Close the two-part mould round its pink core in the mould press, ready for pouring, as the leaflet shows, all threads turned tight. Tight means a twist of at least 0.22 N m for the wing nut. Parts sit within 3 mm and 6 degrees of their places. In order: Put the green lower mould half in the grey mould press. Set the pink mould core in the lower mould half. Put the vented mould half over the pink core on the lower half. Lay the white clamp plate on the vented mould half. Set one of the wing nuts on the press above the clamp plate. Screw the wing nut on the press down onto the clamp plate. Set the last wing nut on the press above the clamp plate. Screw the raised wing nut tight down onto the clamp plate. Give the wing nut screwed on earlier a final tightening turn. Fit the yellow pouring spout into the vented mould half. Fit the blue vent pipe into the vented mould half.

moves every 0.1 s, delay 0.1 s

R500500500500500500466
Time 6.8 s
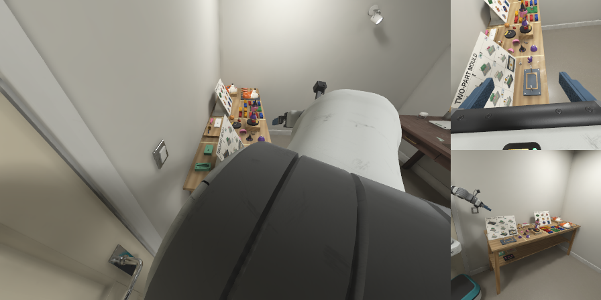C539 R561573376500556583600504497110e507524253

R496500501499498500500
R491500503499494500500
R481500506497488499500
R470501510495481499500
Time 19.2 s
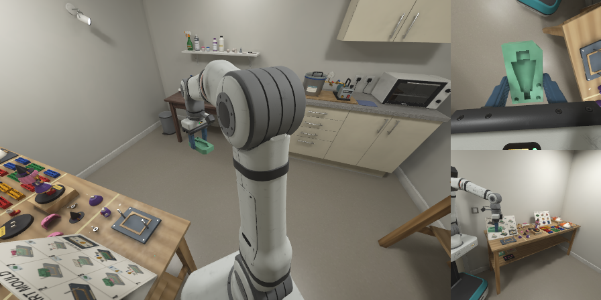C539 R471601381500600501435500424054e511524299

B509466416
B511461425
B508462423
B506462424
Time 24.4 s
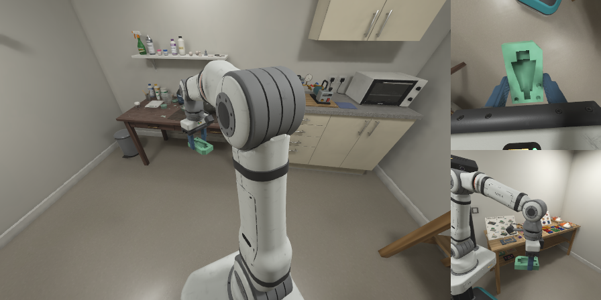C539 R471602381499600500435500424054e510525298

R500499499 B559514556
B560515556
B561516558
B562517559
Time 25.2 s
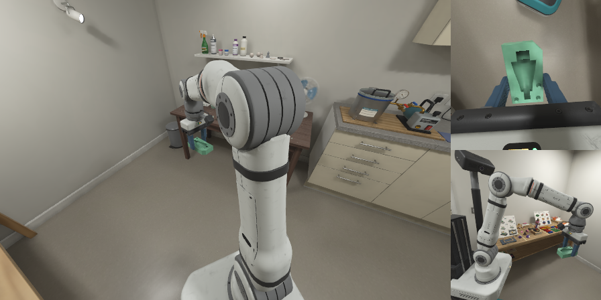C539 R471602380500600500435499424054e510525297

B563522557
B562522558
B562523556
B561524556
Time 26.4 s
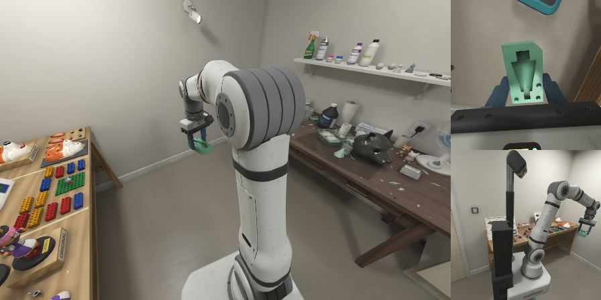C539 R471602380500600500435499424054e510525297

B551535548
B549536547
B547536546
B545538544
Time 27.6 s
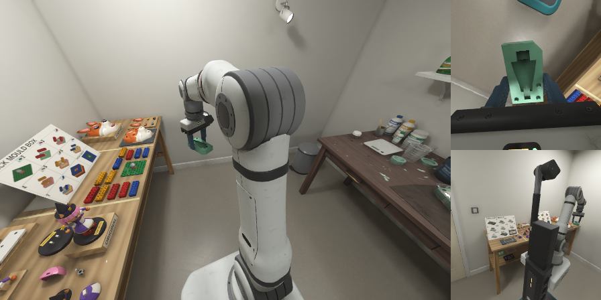C539 R470602380500600500435500424054e510525298

B532545521
B531545518
B529545515
B527545512
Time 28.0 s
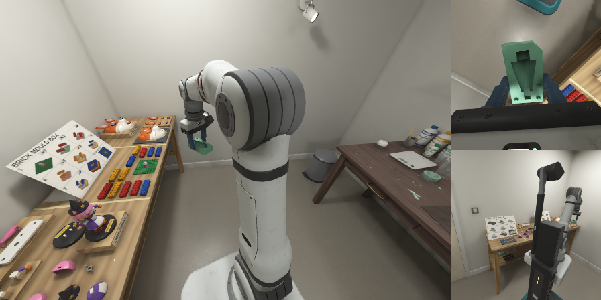C539 R470602380500600500435500424054e510525298

R501499500 B525546509
B522546505
B519546502
B516547498
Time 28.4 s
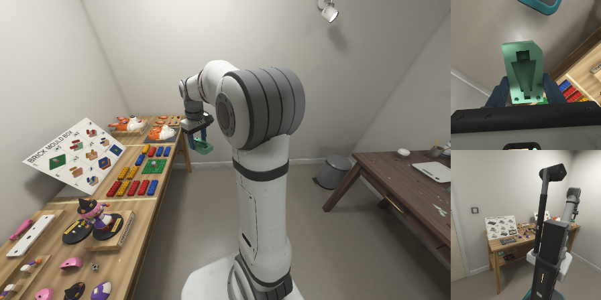C539 R471602381500600500435500424054e510525298

B513547494
B510547491
hold
hold
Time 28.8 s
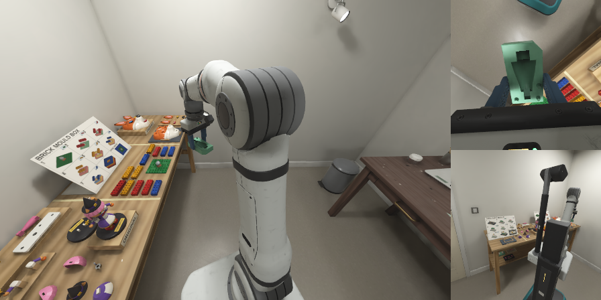C539 R471602381500600500435500424054e510525297

hold
hold
hold
hold
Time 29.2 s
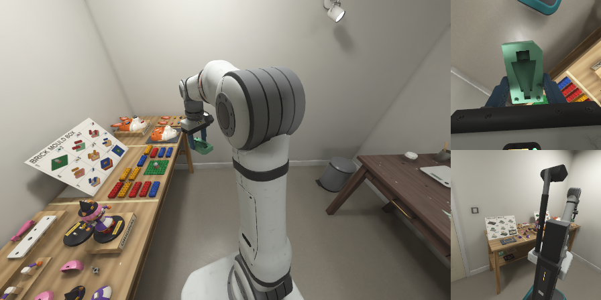C539 R471602381500600500435499424054e510525297

hold
hold
B500500500
B501500503
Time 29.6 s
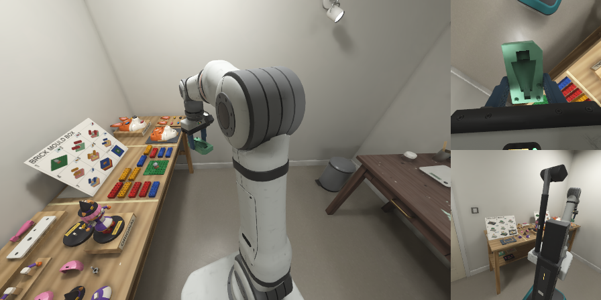C539 R471602381500600500435500424054e510525298

B504500509
B508500514
B509501526
R499499499 B510501539
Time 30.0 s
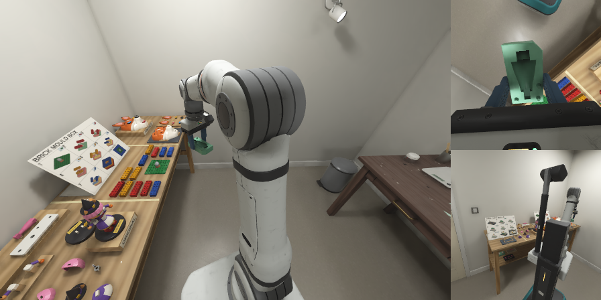C539 R471602381500600500435500424054e510525297

B512502550
B513503558
R499500500 B515503566
B517504572
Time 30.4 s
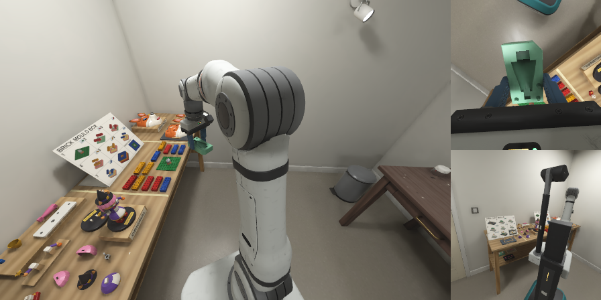C539 R470602381500600500435500424054e510525298

B519505578
B519506584
R500500500 B520506590
B523510591
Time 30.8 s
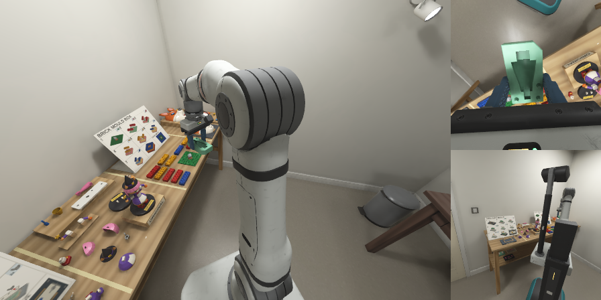C539 R470602380500600499435499424054e510525297

B524512590
B521509590
R505497497 B523512589
B525517582
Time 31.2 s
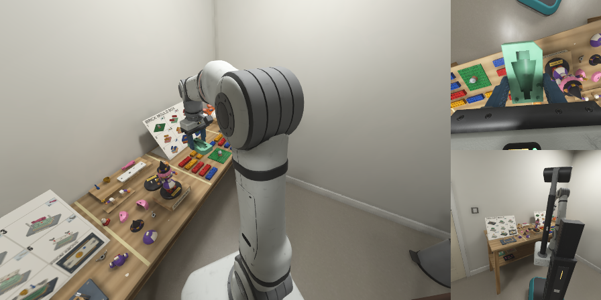C539 R470602380500600499435499424054e509525298

B522515586
B521515588
B524521578
B521521578
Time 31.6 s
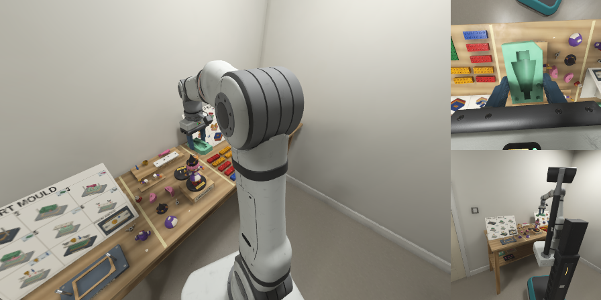C539 R469601381499600500435499424054e506525299

B518518578
B519523571
B517526567
B513524567
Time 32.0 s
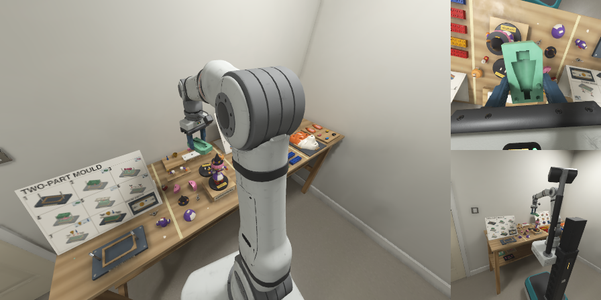C539 R469602380499600500435499424054e508525298

B513527560
B512531548
R496502502 B508529545
B507531539
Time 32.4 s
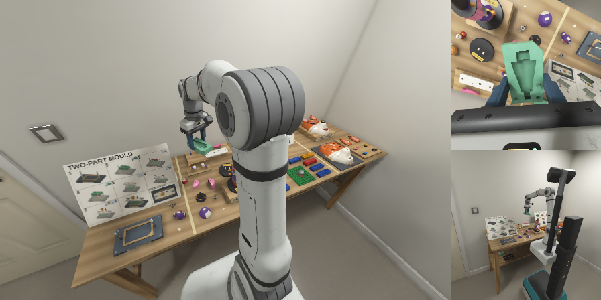C539 R470603380500600499435500424054e511525297

B506534526
B504534519
R503499500 B503534515
B502535509
